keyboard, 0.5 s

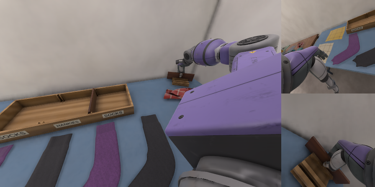R 318 347 680, 18 98 1, -1 0 100, 2, tips 18 37 124, 21 55 126, 5 53 125, -12 49 121. L -460 181 -274, 0 100 0, 82 0 -57, 96, tips 15 12 123, 21 -106 124, 4 -106 125, -13 -107 122. Base. Head -55 38. Camera 395, 0 62 79, 100 0 0

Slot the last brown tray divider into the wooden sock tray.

R> r23 x2 thumb -2 0 -1
